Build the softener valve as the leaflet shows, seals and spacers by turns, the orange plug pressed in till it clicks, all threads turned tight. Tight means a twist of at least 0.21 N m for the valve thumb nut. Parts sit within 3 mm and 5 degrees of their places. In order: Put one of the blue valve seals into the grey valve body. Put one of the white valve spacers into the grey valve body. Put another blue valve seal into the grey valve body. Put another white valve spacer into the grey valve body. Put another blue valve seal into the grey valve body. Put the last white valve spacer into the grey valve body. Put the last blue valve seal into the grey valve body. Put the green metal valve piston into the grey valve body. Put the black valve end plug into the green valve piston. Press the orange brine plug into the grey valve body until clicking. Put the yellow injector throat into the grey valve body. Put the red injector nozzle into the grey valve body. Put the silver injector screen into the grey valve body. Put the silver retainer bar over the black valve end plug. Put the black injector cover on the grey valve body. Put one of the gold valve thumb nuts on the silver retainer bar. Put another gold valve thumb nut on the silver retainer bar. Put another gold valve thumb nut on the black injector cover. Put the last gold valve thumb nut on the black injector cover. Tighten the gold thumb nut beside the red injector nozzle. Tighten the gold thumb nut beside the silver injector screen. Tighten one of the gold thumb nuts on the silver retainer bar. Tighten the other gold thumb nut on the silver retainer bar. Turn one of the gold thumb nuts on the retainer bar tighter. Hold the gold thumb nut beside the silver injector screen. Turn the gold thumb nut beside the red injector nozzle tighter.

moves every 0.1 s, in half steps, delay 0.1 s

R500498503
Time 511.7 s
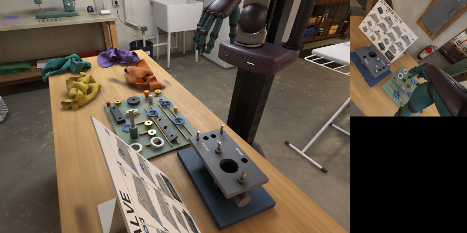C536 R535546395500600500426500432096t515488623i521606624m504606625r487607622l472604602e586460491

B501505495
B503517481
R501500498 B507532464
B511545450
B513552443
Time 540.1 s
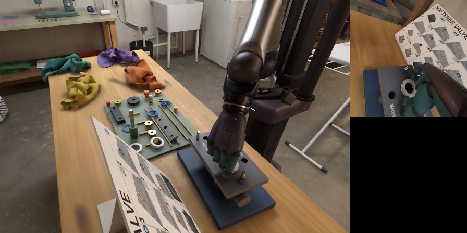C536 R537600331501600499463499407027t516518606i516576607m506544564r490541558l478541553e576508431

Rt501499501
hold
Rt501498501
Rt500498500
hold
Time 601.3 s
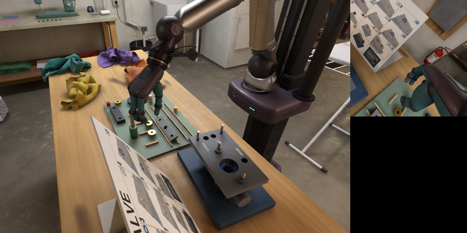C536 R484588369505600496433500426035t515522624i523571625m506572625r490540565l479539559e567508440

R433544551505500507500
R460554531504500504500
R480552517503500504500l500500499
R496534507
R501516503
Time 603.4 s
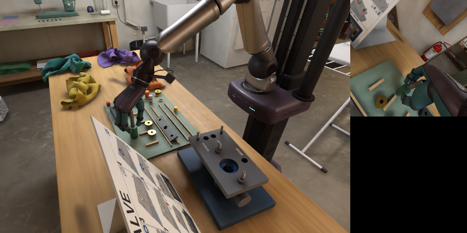C536 R470608379500600500433500426026t515526624i523567625m506567625r490540566l479539559e554514440

Rt500504500i500495500m500495500
Rt500502499i500499499m500499499
Rt501508498i500497499m500497498r500500498l500501499
Rt501514496i499495498m500495497r500500497l501500497
Rt501514496i499493498m500494498r500500497l501501497
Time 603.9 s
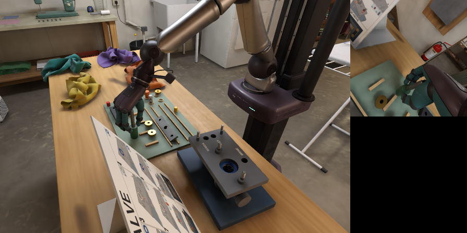C536 R470608379500600500433500426021t515528624i524565625m506564625r490540565l478539559e554514440

Rt501514496i499492498m500493498r500500497
Rr500500497l501500498
Rr500500497l500500498
Rr500500497l500500498
hold
Rr500501497l500501498
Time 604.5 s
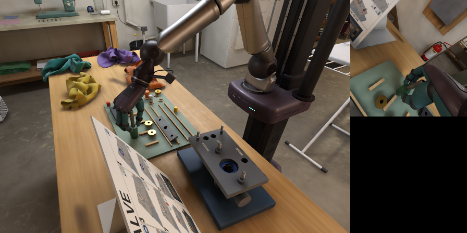C536 R470608379500600500433500426019t515529624i524564625m507563625r490540560l479540554e554514440

R502494501
R504478500
R509456496r499501498l500501498
R531440480
R557434464
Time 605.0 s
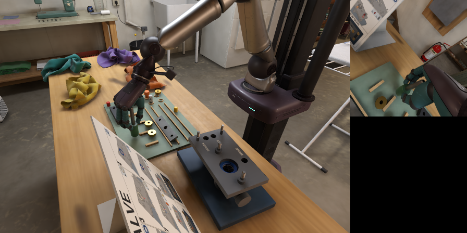C536 R471603378500600500433500426019t515529624i524564625m507563625r490541557l478541551e556513440

R581442447r500502499
R594450438
R600458432
R600462432
R600462432
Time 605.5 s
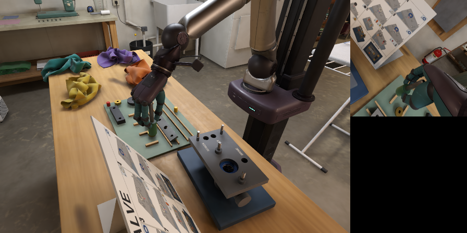C536 R489592365500600499433500426019t515529624i524564625m507563625r490543556l478541551e569507438

R601462433
R602460431
R601462433
R600462432
R601462433
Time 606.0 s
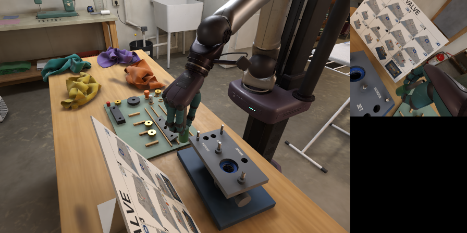C536 R512584350500600500433500426019t515529624i524564625m507563625r490543556l478541551e582505437

R600462432
R598468435
R588488441
R572510451
R546532472
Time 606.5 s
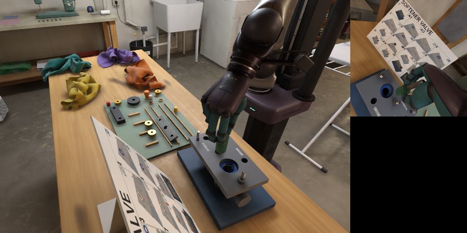C536 R533578335500600500433500426019t515529624i524564625m507563625r490543556l478541551e589504434

R522540487
R507530499
Rt502513496m499493497
hold
hold
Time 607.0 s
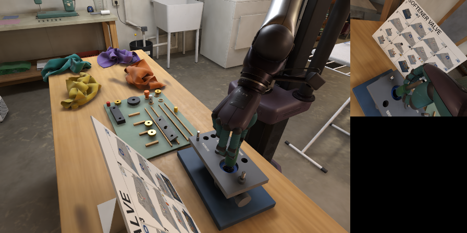C536 R537584332500600500433500426019t515529624i524564625m506563625r490543556l478541551e590506431

R501504503
R501512503498500499500
R499516502499500497500
R498518504
R500516504
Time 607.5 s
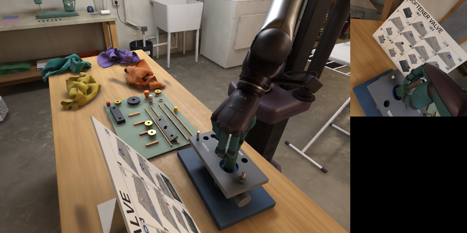C536 R537587332501600499433500426019t516529624i524564625m506563625r490543556l478541551e589506430

R501518503498500499500
R501520503
R501526503
R501526503
R501524503
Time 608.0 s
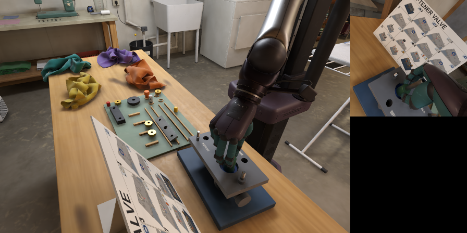C536 R537591332502600499433500426019t516529624i524564625m506563625r490543556l478541551e589506429

R501516503
hold
hold
hold
Rt501510497i498494498m500496498
Rt500503499i499498499m500498499
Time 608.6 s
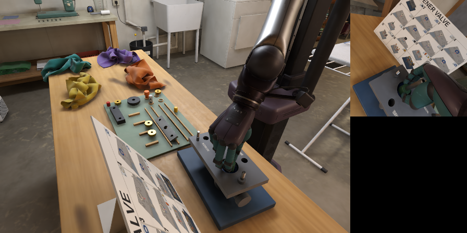C536 R537595332502600499433500426019t516529624i524564625m506563625r490543556l478541551e589507428

Rt500499500i500501500m500501500
Rt500497500i501503500m500503500
Rt500496500i501505500m500505500
Ri500505500m500505500
Rm500504500r500499502l500499501
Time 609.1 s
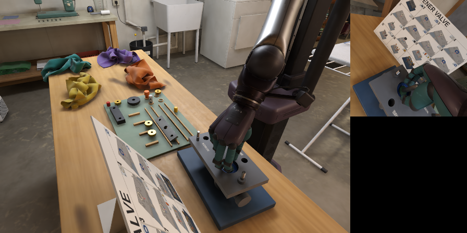C536 R537595332502600499433500426027t515525624i525568625m506567625r490543556l478541551e589507428

Rr500498506l500498505
Rr500498504l500499504
Rr500498506l501499506
Rr500499505
Rl501499504
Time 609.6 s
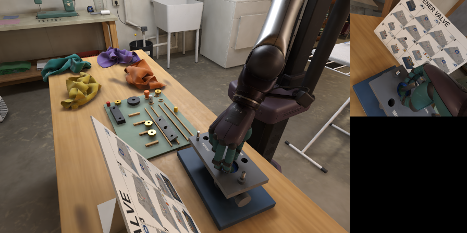C536 R537595332502600499433500426031t515524624i524571625m506570625r490540562l478539557e589507428

Rm501501500r500500502l500500502
Rr500500501
R501494503t500493500i500506500m500507500r500500501
R500470504t500484500i500515500m500515500
R494446512
R474438538500498500500
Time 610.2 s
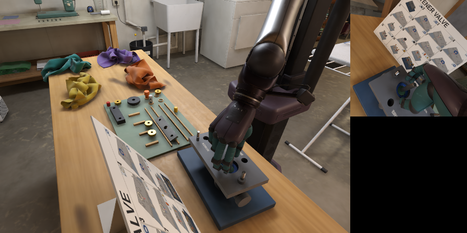C536 R537594332502600499433500426045t515517624i524577626m506577625r490540566l478539559e589507428

R450450567
R433476592500496500500
R426498602500494500500
R424514605
R422518606500496500500
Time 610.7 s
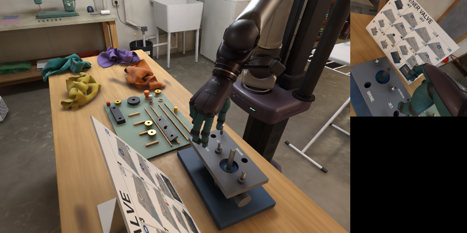C536 R527585346502600499435500424063t515508624i524585625m506585625r490540566l478539560e587503439

R423520607502496501500
R422518606499494502500
R423520607
R422520606500494500500e480500517
R423520607
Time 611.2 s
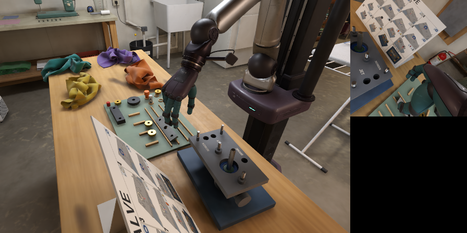C536 R507591371501600499438500422063t515508624i524585625m506585625r490540566l478539560e583502447

R422518606502494501500
R422520609
R423520607501494503500
R423520607
R424520605500494500500
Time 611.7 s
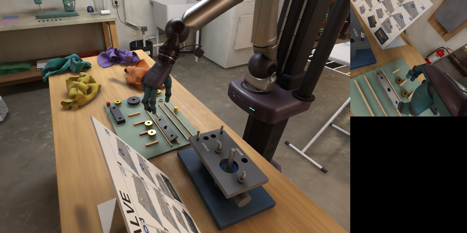C536 R490595395501600500441500419063t515508624i524585625m506585625r490540566l478539560e576503450

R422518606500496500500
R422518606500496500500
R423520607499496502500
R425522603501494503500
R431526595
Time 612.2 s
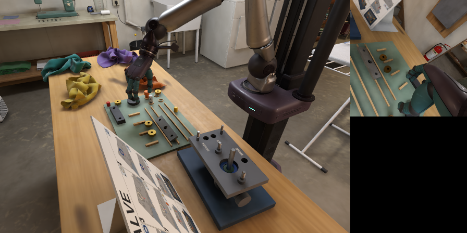C536 R472600418501600499444500417063t515508624i524585625m506585625r490540566l478539560e563507454

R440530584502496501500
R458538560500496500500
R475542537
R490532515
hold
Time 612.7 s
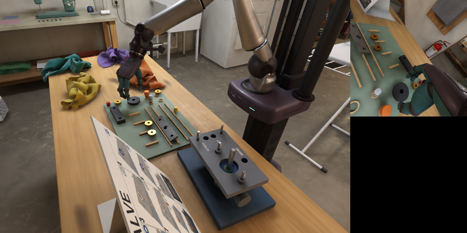C536 R461607432500600500447500415063t515508624i524585625m506585625r490540566l478539560e551513459

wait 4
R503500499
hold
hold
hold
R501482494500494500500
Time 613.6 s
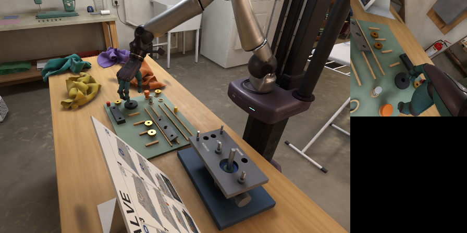C536 R461609432500600500447500415063t515508624i524585625m506585625r490540566l478539560e549514459

R497470487500486500500
R494476472500470500500e480512490
R490494461500456500500
R491514464500452500500
R495522475500458500500
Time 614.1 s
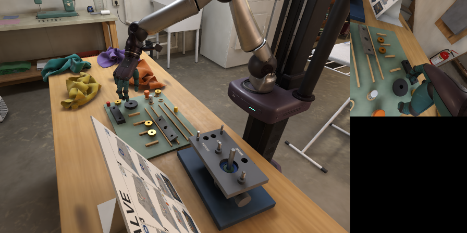C536 R460606427500600500464500407063t515508624i524585625m506585625r490540566l478539560e547516458

R499518488500474500500
hold
hold
hold
hold
R502512501
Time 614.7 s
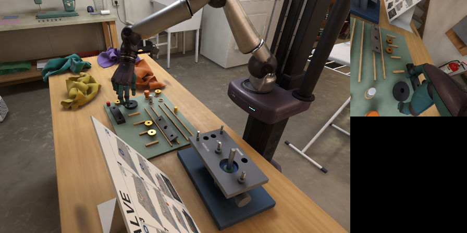C536 R459609425500600500479500402063t515508624i524585625m506585625r490540566l478539560e541520458

R502526501
R504532502
R502528501
R502516501
hold
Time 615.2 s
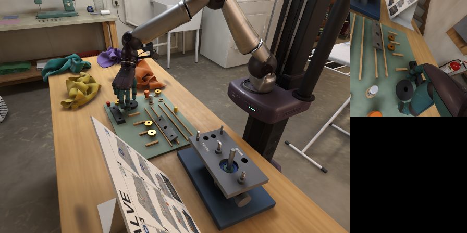C536 R459614425500600500479500402063t515508624i524585625m506585625r490540566l478539560e539522459

R502500501
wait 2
Rt500507500i500495500m500495500
hold
Ri500495500m500495500
Rt500504500i500495500m500495500
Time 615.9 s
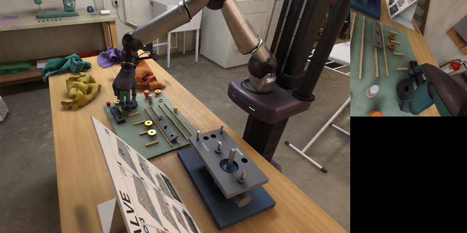C536 R459615425500600500479500402054t515513624i524582625m506582625r490540566l478539560e539522459

Rt500504500i500495500m500495500
Rt500499500i500495500
Rt500505500i499499500m500499500
Rt500511499i499497499m500498499r500500497l501500498
Rt501517498i499495499m500496499
Rt501515498m500494499r500500497l501500497
